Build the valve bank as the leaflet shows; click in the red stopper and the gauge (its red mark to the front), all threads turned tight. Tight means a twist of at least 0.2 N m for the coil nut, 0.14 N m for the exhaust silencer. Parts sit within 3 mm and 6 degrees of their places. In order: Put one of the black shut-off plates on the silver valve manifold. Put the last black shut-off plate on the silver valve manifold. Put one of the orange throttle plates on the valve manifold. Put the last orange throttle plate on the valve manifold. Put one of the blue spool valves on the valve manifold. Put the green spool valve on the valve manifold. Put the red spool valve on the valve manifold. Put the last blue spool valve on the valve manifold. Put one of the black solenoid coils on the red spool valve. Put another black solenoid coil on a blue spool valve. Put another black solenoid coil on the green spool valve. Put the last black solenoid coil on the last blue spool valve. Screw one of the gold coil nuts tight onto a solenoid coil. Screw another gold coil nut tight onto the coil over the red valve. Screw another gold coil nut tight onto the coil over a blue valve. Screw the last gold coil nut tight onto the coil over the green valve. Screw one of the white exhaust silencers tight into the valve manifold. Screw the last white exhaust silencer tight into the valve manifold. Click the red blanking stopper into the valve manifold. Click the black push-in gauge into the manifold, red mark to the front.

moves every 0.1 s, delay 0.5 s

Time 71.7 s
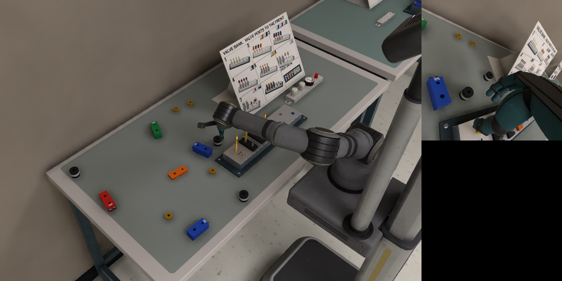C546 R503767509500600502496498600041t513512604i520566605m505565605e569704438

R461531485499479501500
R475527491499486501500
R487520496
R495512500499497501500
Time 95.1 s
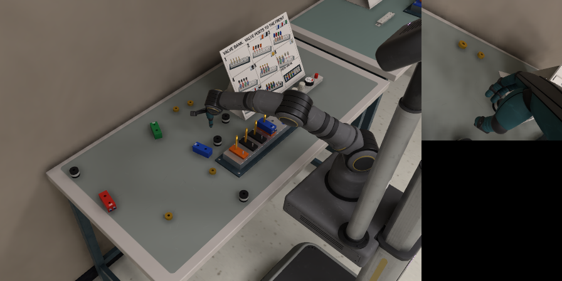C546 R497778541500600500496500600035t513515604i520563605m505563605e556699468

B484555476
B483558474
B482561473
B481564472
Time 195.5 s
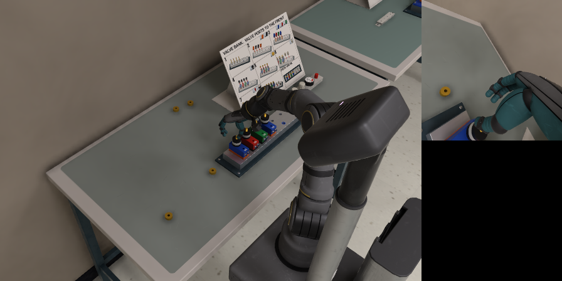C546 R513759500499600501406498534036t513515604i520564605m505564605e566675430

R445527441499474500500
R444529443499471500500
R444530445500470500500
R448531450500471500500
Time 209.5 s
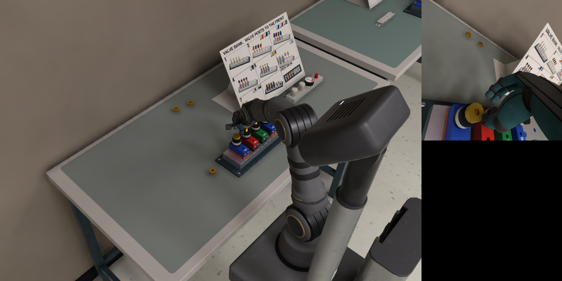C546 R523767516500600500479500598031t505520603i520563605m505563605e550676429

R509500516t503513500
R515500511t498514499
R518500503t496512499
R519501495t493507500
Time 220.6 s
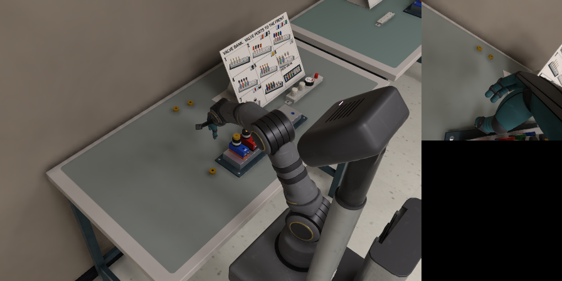C546 R500768514502600499468501595035t512515604i520563606m506563606e543680432

R501526471499457502500
R502526476499467502500
R502525483498477501500
R501520490498487501500
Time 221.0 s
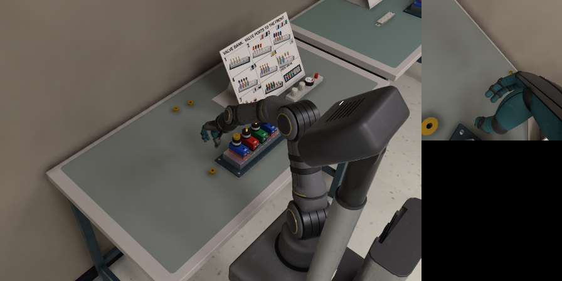C546 R499774506503600500421502562035t512515604i520563606m506563606e559682442

R501512495
hold
hold
R500500500500500500500
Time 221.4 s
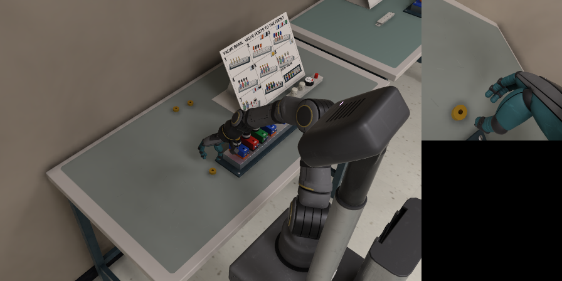C546 R499783497501600501402501519035t512515604i520563606m506563606e569689451

hold
R500501500
R501506498
R502513497
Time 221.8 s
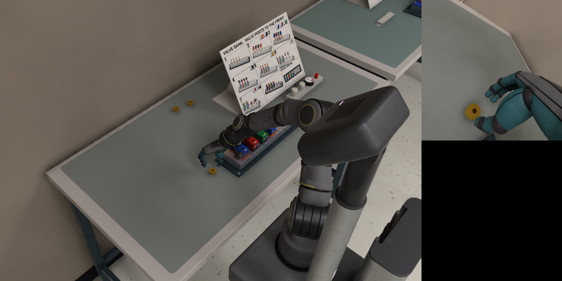C546 R500787495500600500401500511035t512515604i520563606m506563606e570691453

R502518497
R501519498
R501514499
hold
hold
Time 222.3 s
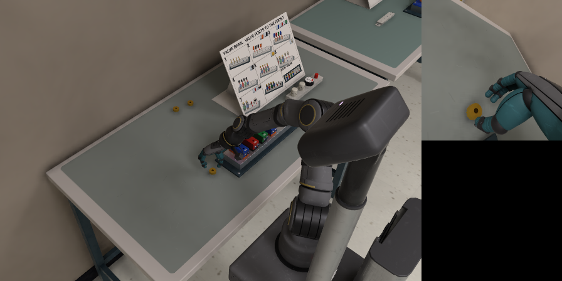C546 R500789494500600500401500511035t512515604i520563606m506563606e570692453

hold
hold
Rt500505500i500493499m500494499
R500500500500499500500t500511500i500488499m500489499
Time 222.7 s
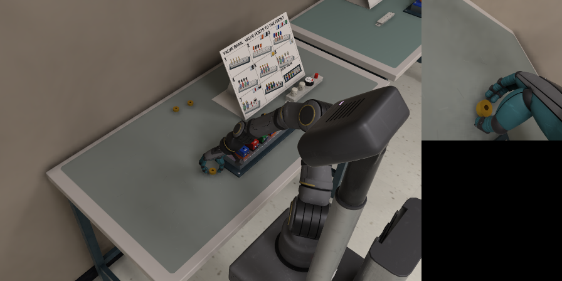C546 R500794494500600500401500511035t512515604i520563606m506563606e571695456

Rt501503500i500498500m500498500
Rt501508498i499497499m499497499
Rt502514496i499494498m499495498
Rt502518495i499490498m499491497
Ri499490498
R499498501i498490497
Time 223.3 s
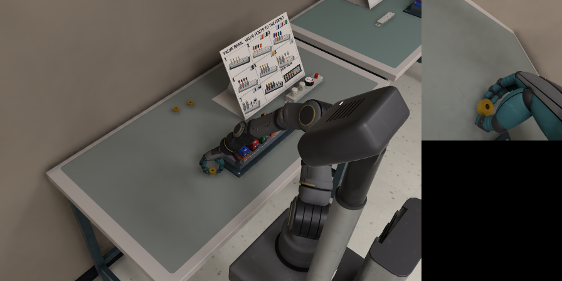C546 R500794494500600500401500511022t512521604i520555605m506556605e571695456

R500490501t501515495i498489497m500493498
R501478502t501516495
R506462505500497500500
R512449509500494500500
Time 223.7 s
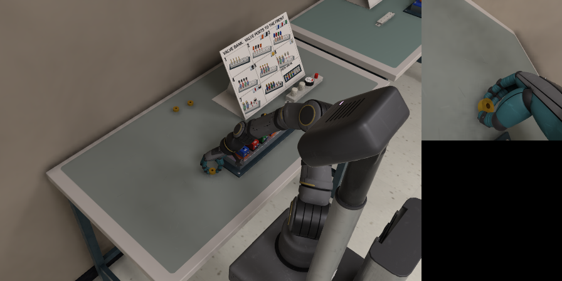C546 R500794494500600500401500511018t513525603i520556605m505555604e571695456

R520438517500488500500
R528434524500483500500
R536437532500476500500
R542444539499470500500
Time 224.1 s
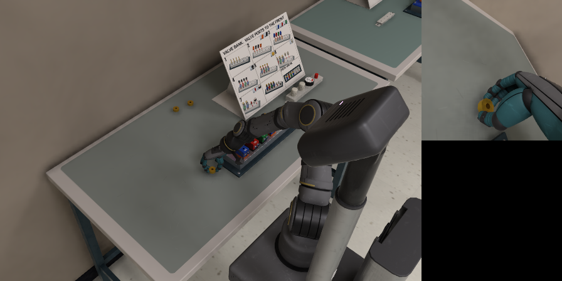C546 R501790494500600500401500511018t512525604i520555605m505555605e571692453

R547460545499465500500
R548477547499462500500
R545496543500465499500
R538509535500470499500
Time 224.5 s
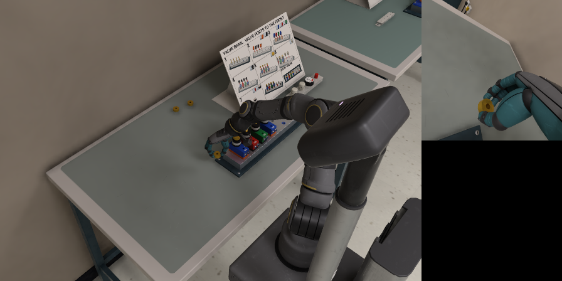C546 R507770500500600501400500497018t512525604i520555605m505555605e574687448

R526517523500479499500
R516520513500487499500
R507515506
hold
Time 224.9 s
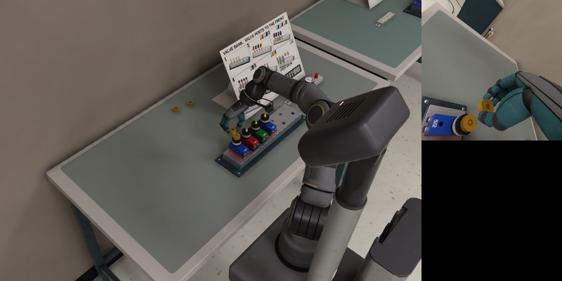C546 R522757514499600500409499459018t512525604i520555605m505555605e574699459

hold
R500501500
hold
hold
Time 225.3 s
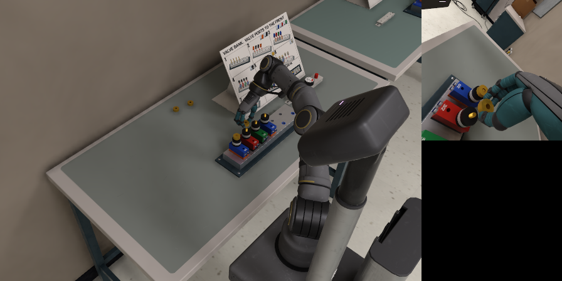C546 R531762522500600500421500439018t512525604i520555605m505554605e571710465

hold
hold
R499500499t503516495
hold
hold
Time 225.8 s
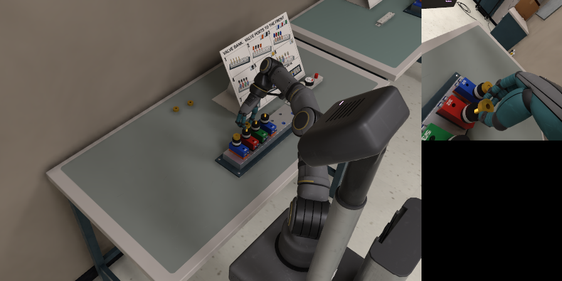C546 R531763522500600500421500438018t512525604i520555605m505554605e570711466

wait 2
R500500500500500501500
R501501501500500502500
R501502501
R501504501500500502500
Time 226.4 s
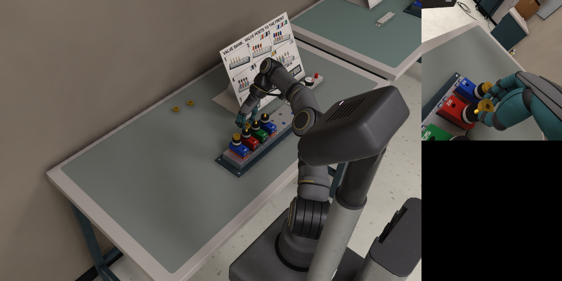C546 R531763522500600500421500438018t513524604i520555605m505554605e571711465

R500506500
R500507500
R500507500
R500506500
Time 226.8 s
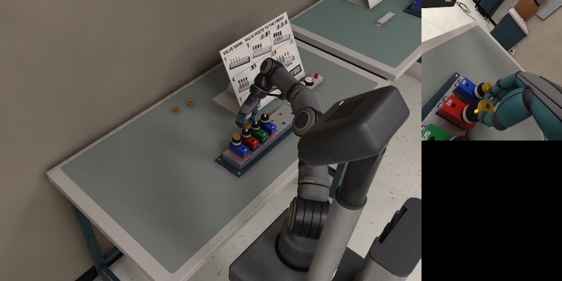C546 R531764522499600500421499438018t513524604i520555605m505554605e571711466

R500504500
R500502500
hold
hold
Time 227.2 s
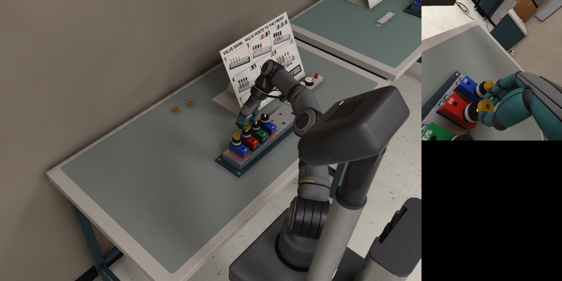C546 R531766522498600500422498438018t513524604i520555605m505554605e572712466

R499500500499522499500
R499499499499544498500
R499499499499563498500
R499499499499568499500
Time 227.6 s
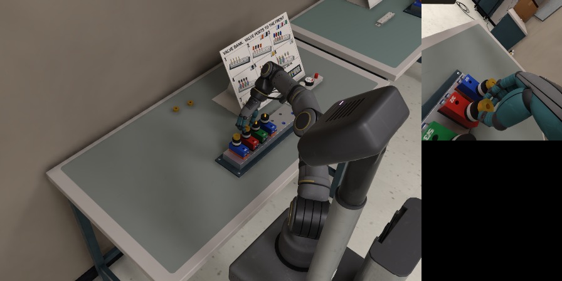C546 R531767522498600500422498438018t513524604i520555605m505554605e572712466

R499499499499570500500
R499499499500570500500
R499499499500571500500
R499500499500569500500
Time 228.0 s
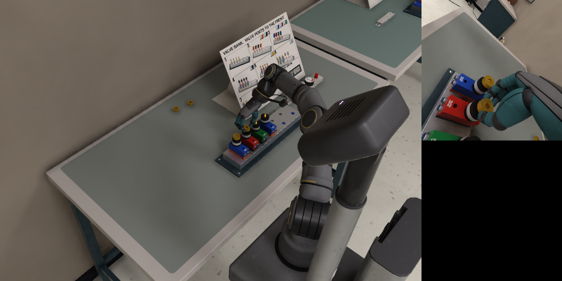C546 R531767522500600500404500471017t512524604i520555605m505554604e578703460

R500500499501563500500
R500499500501555500500
R499499500501547500500
R499498500501533500500e463493485
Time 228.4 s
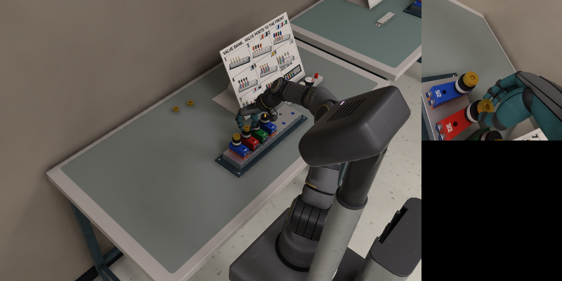C546 R531767522500600499412501548017t511524604i520554605m505554604e578686446

hold
R499498501501507500500t505516495
hold
Rt505514496m501496499
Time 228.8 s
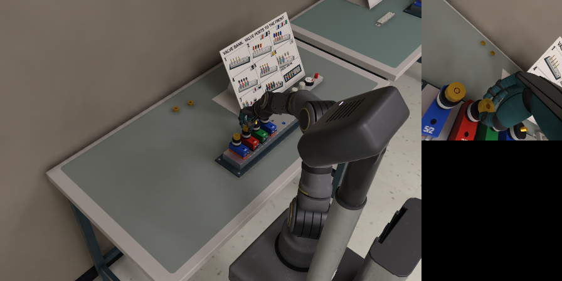C546 R531767522500600499461501592017t511525604i520555605m505554605e562678436

R499499500t504516495m501495498
Rt504517494i498489496
R499499500
Rt502510498i499494499m500497499
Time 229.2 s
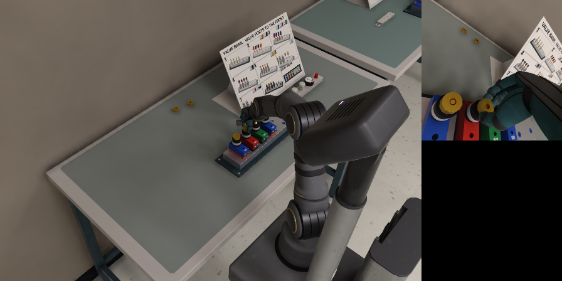C546 R531767522499600500476500597017t512524604i520555605m505554605e557677434

R499499500500499500500t500501500i500499500m500499500
Rt500499500i500501500m500501500
Rt500499500i500502500m500502500
R496500503t500498500i500502500m500502500
R490500509t501498500i500503500m500503500
R485500515t501493500i500506500m500507500
R485500519500501500500t502494500m500506500
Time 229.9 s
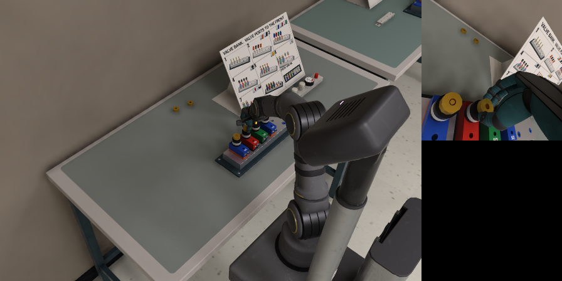C546 R531767522500600501476499597019t512523604i520555606m506555605e557677434

R490501520
R498501520t502503499
R505500518t500507499
R513500513t498508499
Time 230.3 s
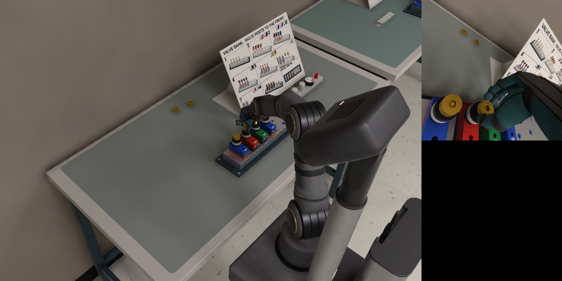C546 R529767523500600500475499597028t511517605i520558606m506558605e556678435

R517500507t495508499
R520500499t492505500
R518501492t490500500
R512502485t491496501
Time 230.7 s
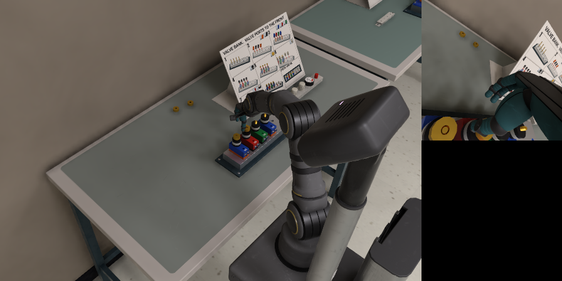C546 R526767529500600500476500597041t517509605i520563606m506563605e554681440

R504502482t494492501
R495501482t497490502
R488501487t501489502
R484501493t504491502
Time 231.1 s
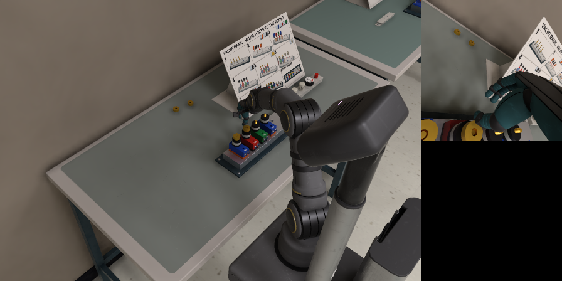C546 R530767531499600501477499597028t516523603i520563606m506563605e557680440

R483501501t507494501
R485500509t509499501
R490500515t509503500
R497500518t508507500
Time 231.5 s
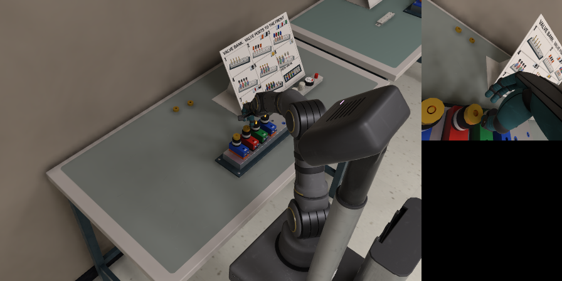C546 R532767526499600501476499597032t505519603i520563606m506563605e557678436

R505500517t505510500
R512500514t501512499
R517500507t497511499
R519501500t495509499
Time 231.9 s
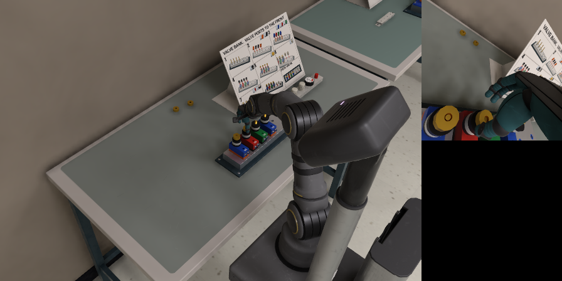C546 R527767526500600500476500597045t510506605i520563606m506563605e554680438

R517501492t491503500
R511501485t491498501
R504502482t491494501
R497502482t493488502
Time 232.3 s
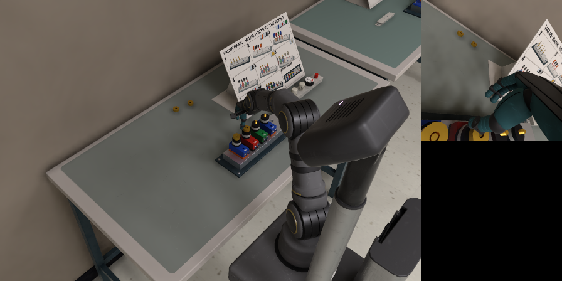C546 R527767531499600500476499597036t522514604i520563606m506563605e555681441

R490501485t497484502
R484502491t502482503
R482502499t506484502
R483502508t510490502
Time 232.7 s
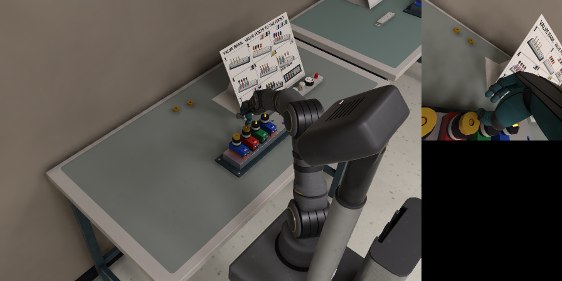C546 R532767529499600501477499597022t514528602i520563606m506563605e558679438

R489501515t511498501
R497500518t509504501
R504500517t507509500
R512500513t503512500
